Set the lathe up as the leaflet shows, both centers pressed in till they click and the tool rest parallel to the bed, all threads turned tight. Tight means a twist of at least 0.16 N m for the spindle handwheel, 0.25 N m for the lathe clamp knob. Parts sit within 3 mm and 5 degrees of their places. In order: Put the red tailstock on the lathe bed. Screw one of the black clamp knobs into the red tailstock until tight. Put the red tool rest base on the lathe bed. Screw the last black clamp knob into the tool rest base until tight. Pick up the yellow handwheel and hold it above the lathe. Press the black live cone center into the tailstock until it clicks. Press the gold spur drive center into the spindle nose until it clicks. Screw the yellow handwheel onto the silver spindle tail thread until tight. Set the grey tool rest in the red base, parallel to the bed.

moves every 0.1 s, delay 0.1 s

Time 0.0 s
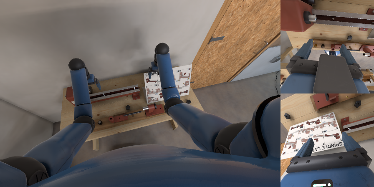C560 R530670383500600500401500485094e543636308 L416677361500600500599500515094e434640286

hold
B501498504
B505493513
B510486526
B515479538
B520473549
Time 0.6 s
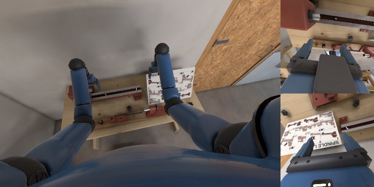C560 R531670383500600500401500485094e544636308 L417677361500600501599500515094e435640287

B524469558
B527466566
B529463571
B530462574
L499500500 B530462574
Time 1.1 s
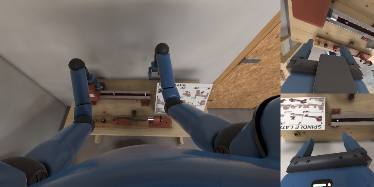C560 R530670383500600500401500485094e543636305 L416677361500600500599500515094e434640286

B530463573
B528465569
B525468562
B521472554
B517477544
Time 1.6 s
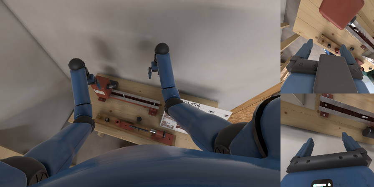C560 R530671383500600500401500485094e543636305 L416677360500600500599500515094e434640285

B512484532
B507490519
B502496508
hold
hold
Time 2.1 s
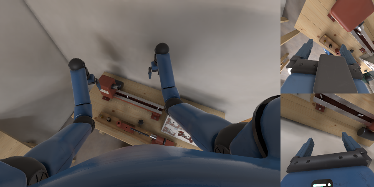C560 R530670383500600500401500485094e543636307 L416677360500600500599500515094e434640285

hold
hold
hold
R501501501 L500501501
R500506500e500506500 L500506500e500506500
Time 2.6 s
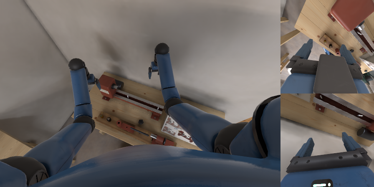C560 R530670383500600500401500485094e543636308 L416677361500600500599500515094e434640286

R500513499e500514500 L500513499e500514500
R499518499e500520500 L500518499e500520500
R500518500e500520500 L500518500e500520500
R500514500e500515500 L500514500e500515500
R500506500e500507500 L500506500e500507500
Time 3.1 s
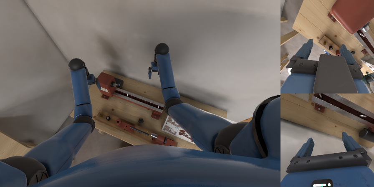C560 R530670383500600500401500485094e543635308 L417677361500600500599500515094e435639286

hold
hold
L500500499
hold
hold
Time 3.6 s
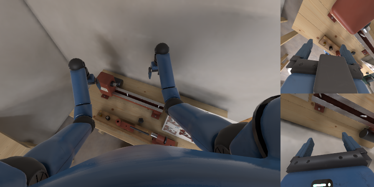C560 R530670383500600500401500485094e543636308 L416677361500600500599500515094e434640286

hold
hold
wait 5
R500500499
hold
hold
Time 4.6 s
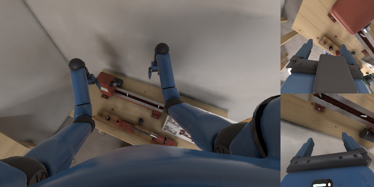C560 R530670383500600500401500485094e543636308 L416677361500600500599500515094e434640286

hold
R498503494500498500476
R497507488501496500500
R495513478501493500500
R494518469502490500500
R494520460502488500500
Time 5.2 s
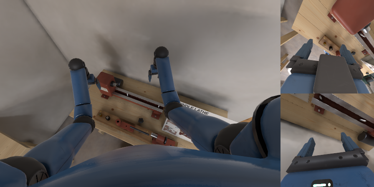C560 R529673377500600501402500479080e543640302 L416677361500600500599500515094e434640285

R494520454502486501500
R495518451503486501500
R497514450503486500500
R499510449502486500500
R501508449502486500500
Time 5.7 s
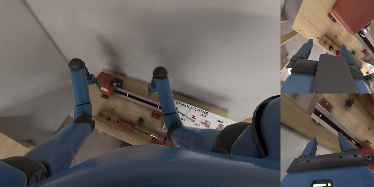C560 R526683353499600506411501455070e546651276 L416677361500600500599500515094e434640286

R502506448502485500500
R503505449501485500500
R504507449500486499500
R505511450499486499500
R505515450498485499500
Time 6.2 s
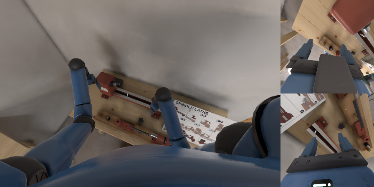C560 R527687325497600509426504433070e555654248 L416677361500600500599500515094e434640286

R507517450497485498500
R509516450496485498500
R511514451496485498500
R512511455497486498500
R511507461498488499500
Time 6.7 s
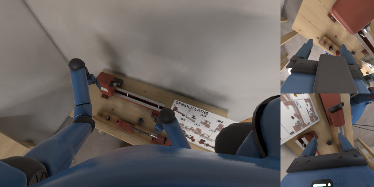C560 R532695297499600503449502414070e567648224 L416677361500600500599500515094e434640286

R509505471498491499500
R506503482498494499500
R503501492
hold
hold
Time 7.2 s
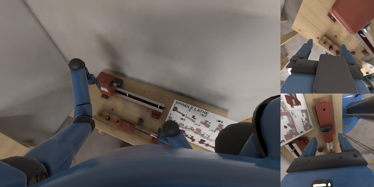C560 R536698284500600500462500407070e575642214 L416677361500600500599500515094e434640286

hold
hold
hold
hold
R500512499
R500522499
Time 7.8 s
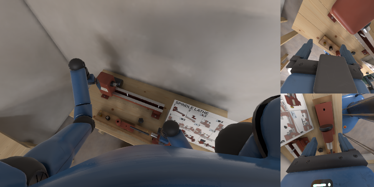C560 R536698284500600500462500408070e575642214 L416677361500600500599500515094e434640286

R500521499
R500516500
R500516500
R500518500
R500519500
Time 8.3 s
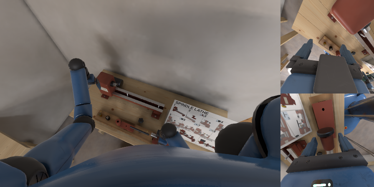C560 R536710283500600500462500408070e575642214 L416677361500600500599500515094e434640286

R500519500
R500517500
R500513500
R500507500
hold
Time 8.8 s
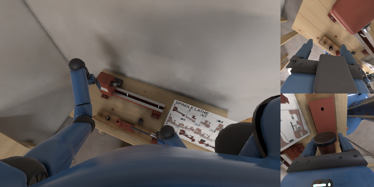C560 R536718283500600500462500408070e574643215 L416677361500600500599500515094e434640286

hold
hold
R500500500500500501460
R500500500500500501460
R500500499500500500460
hold
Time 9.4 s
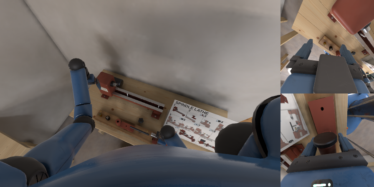C560 R536719283499600500462500408070e573643215 L416677361500600500599500515094e434640286

hold
R500500500500500500460
R500499500500500500490
R500500500500500500490
R500499500500500500490
R500497500
R500492500
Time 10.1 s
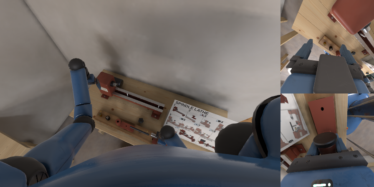C560 R536719283500600500462500408046e574643215 L416677361500600500599500515094e434640286

R500484500
R499473502
R497465504500499500500
R494454509500497500500
R491450515499495501500
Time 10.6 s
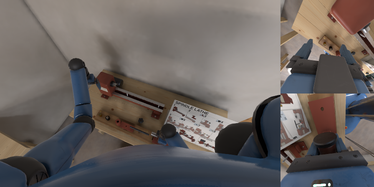C560 R536711284499600499462499407046e573642214 L416677361500600500599500515094e434640286

R487456522500493502500
R483465529501492502500
R479472537503492503500
R475477543505492504500
R473481544505493504500
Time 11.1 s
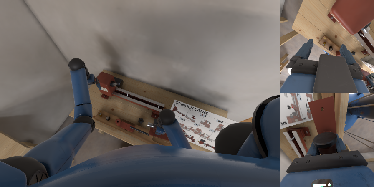C560 R528691297495600500475498403046e565649227 L416677361500600500599500515094e434640285

R473483545505495503500
R478487545503498502500
R484492546502501500500
R491498548500505498500
R498502550498508497500
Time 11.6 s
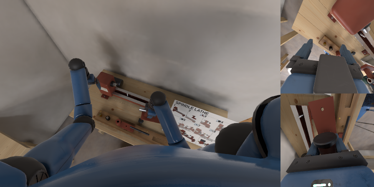C560 R516687322490599505481503402046e554654250 L417677361500600500599500515094e434640285

R504504550498509496500
R507504548498510495500
R507504541498509496500
R506504531498507497500
R505504518499505497500
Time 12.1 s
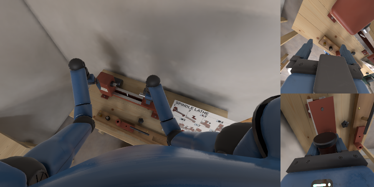C560 R517693348497600501466500406046e545651273 L416677360500600500599500515094e434640285

R503502507
R501500501
hold
hold
hold
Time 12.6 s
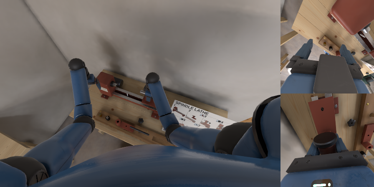C560 R518697354499600500462500407046e544650279 L416677360500600500599500515094e434640285

hold
R500494498499500499500
hold
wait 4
R500493498
R500492498
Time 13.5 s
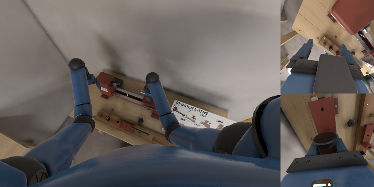C560 R518697354500600500462500407046e544650279 L416677360500600500599500515094e434640285

hold
hold
hold
R500497499
R500500499500501499500
R500501498
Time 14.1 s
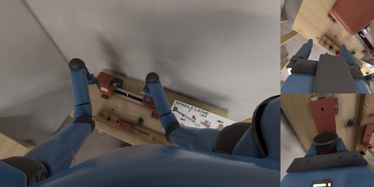C560 R518697354500600500462500408046e544650279 L416677360500600500599500515094e434640285

R500500498500500499500
R500500498
R500500498
hold
hold
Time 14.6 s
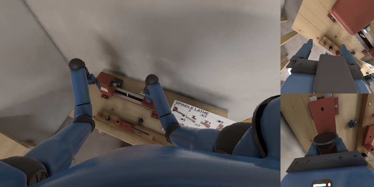C560 R518701353501600500462500408046e544650278 L416677360500600500599500515094e434640285

R500493499
hold
R500494499
R500497499
R500500499
R500501499
R500500499
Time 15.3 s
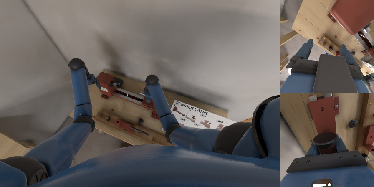C560 R518703354500600500461500408046e544650278 L416677360500600500599500515094e434640285

R500497499
R500495499
R500495498
R500495497
R499495497
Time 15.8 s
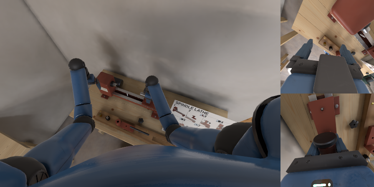C560 R518705354500600500462500408046e544650278 L416677361500600500599500515094e434640285

R499495497
R499494497
hold
R500495497
R500496498
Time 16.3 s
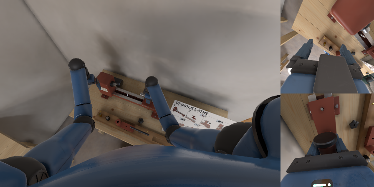C560 R518705353501600500462500408046e544650277 L416677360500600500599500515094e434640285

R500497499
R500496499
R500495499
hold
hold
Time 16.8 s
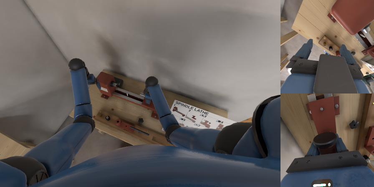C560 R518706354500600499462500408046e544650278 L416677360500600500599500515094e434640285

R500500499500500500524 L500499498500500500464
hold
hold
hold
hold
hold
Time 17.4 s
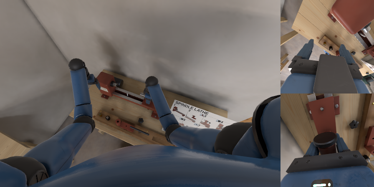C560 R518706354500600500462500408059e544650279 L417677361500600500599500515081e434640286

L500499500
hold
R500497499 L504501500
R500492500 L510504501500501500500
R500483500 L519509501500503500500
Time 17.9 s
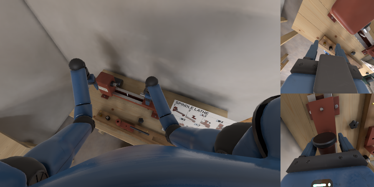C560 R518706354500600500462500408070e544650279 L417677361500600500599500515058e435640286

R501472500501500500500 L530514501500504500500
R504465500503500501500 L539518499500504500500
R509461499505500502500 L545521497500505500500
R515459496508501502500 L548523495500506500500
R521458494512501503500 L548523492501506500500
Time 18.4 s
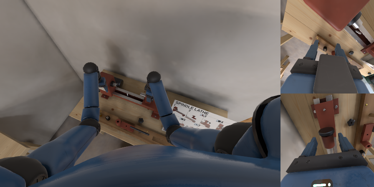C560 R520690354499600504462503408070e545651278 L435686361500600500600500508058e442642283

R525458490515501503500 L548524489501506499500
R527458486516501503500 L547523487500506499500
R528460485515501502500 L546523484500506500500
R531464485514502500500 L545524481500506500500
R535473486510502498500 L543523479500506499500
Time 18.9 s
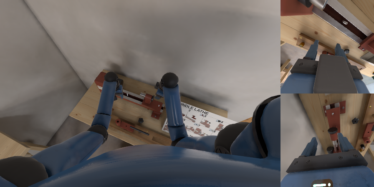C560 R533667348494595530459525412070e550654264 L461699355500600500600500496058e451646276

R541484489506503496500 L542523477500507499500
R547495492502503495500 L541524475500507500500
R552503492499503494500 L540524472500506500500
R555507490498504493500 L538523470500506499500
R555507487497504493500 L535523467500506499500
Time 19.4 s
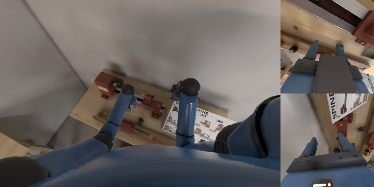C560 R557660342502592540458537417070e553654255 L484712342499600500599501484058e457649267

R553507482496504494500 L532522466500506500500
R551507479496504494500 L527520468500506500500
R550508475496504495500 L520516474500505499500
R548508472495504495500 L513510482500503499500
R546508469494504495500 L507506489
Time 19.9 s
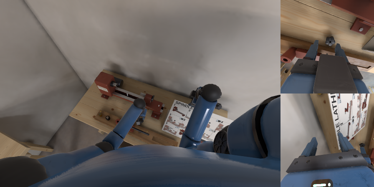C560 R585664332514593534455536418070e552654252 L500724325500600500596500473058e458651258

R544508465494504496500
R541508462494504496500
R538508459494504497500
R534508456494503498500 L500499500500501500500
R531508454494503498500
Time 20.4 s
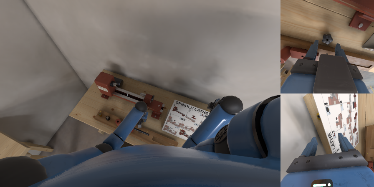C560 R608668313522595523452531418070e549654250 L502725322500600500596500472058e458651256

R527509452494504498500
R523510451493504499500 L500500500
R518515455493503501500
R514524462494502504500
R509535470494502507500
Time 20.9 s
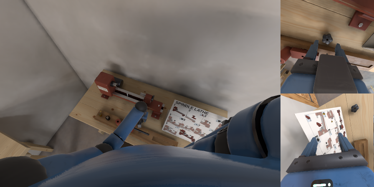C560 R622673288524597511448522418070e545654250 L502725322500600500596500471058e458651257

R505544478494502510500
R501549483494501511500
R496551484495501512500
R492551484495501512500
R488550484496501512500
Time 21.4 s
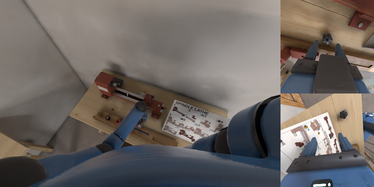C560 R624697275505600501443504418070e546654252 L502725322500600500596500471058e458651257

R485546485497501511500
R484541486497501510500
R486532488498501509500
R489521492499500506500
R494511496499500503500
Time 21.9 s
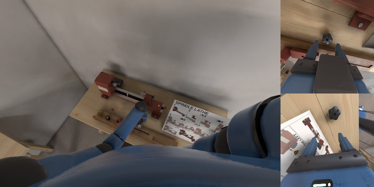C560 R616721268484599495443487419070e548654253 L502725322500600500596500471058e458651257

R498504498
hold
hold
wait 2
R500500501
R500501501
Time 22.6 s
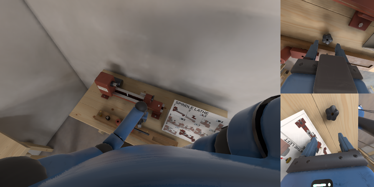C560 R615724266482598494443485419070e549654253 L502725322500600500596500471058e458651257

hold
hold
hold
L500505501500499500500
L501511502
L501515502
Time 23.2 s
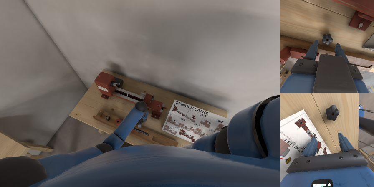C560 R615725267482598494443485419070e549654253 L502726322500600500596500472058e459651257

L500517501
L500518500
L500516500
L500509500
hold
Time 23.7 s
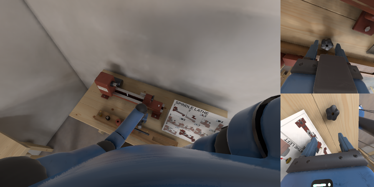C560 R615725267482598494443485419070e549654253 L502735323500600500596500472058e460650260

hold
hold
hold
L499500499
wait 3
L500500500500500500460
L500500500500500500460
L500500500500500500460
hold
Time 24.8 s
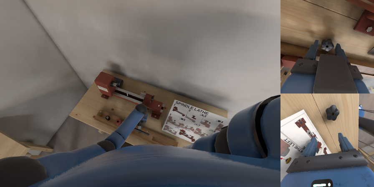C560 R615725267482598494443485419070e549654253 L502736323500600500596500472058e460650260

hold
L500499500500500500460
L500499500500500500490
L500500500500500500490
L500498500500500500490
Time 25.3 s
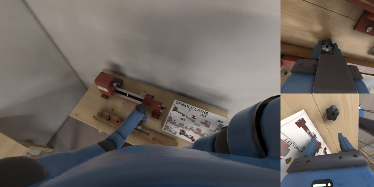C560 R615725267482598494443485419070e549654253 L502736323500600500596500472039e460650260

L500494500
L503488501500499500500
L507481503500496499500
L513474506500493499500
L520469508501491499500
